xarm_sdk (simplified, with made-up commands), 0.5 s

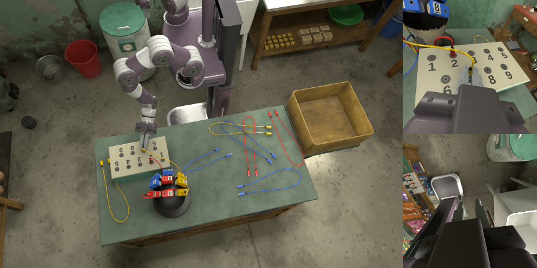R 208 -369 249, 0 0 -100, -1 -100 0, 26. L 342 394 135, 32 81 -49, 93 -37 0, 10. Base. Camera 175 954 1446, -9 -40 -91, -98 21 1
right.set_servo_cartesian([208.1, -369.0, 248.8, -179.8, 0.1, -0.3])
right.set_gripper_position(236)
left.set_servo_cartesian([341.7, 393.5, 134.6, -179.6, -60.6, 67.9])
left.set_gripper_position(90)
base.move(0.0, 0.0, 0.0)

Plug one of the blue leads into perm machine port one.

right.set_servo_cartesian([208.9, -368.5, 248.7, -179.9, 0.1, -0.3])
left.set_servo_cartesian([337.4, 388.3, 140.8, -179.7, -59.7, 66.5])
left.set_gripper_position(234)
